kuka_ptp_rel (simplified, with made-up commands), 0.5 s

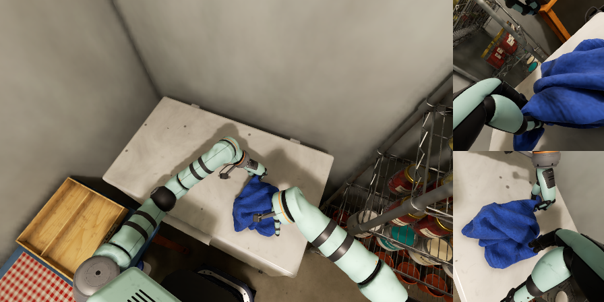R joints 107 66 -74 112 -111 101 -162, 449 -133 213, -40 -15 -91, 84 33 -42, 81, tips 13 -10 103, 18 89 104, 3 90 105. L joints 70 18 -24 70 98 -95 -8, 595 -22 108, 3 -13 -99, -18 97 -13, 0, tips 13 -30 105, 19 -42 106, 2 -41 105. Torso joints 197. Base. Camera 262 -120 966, 40 27 -88, 42 -90 -8

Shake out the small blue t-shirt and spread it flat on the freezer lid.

L: PTP_REL {A1 -1.23, A2 8.09, A3 2.64, A4 12.84, A5 1.59, A6 -0.72, A7 13.84}
L: GRIP(0.4)
L: SET_thumb({thumb_x 0.0, thumb_y 2.0, thumb_z 0.7})
L: SET_index({index_x 0.5, index_y -2.1, index_z 1.5})
L: SET_middle({middle_x 0.1, middle_y -0.9, middle_z 1.0})
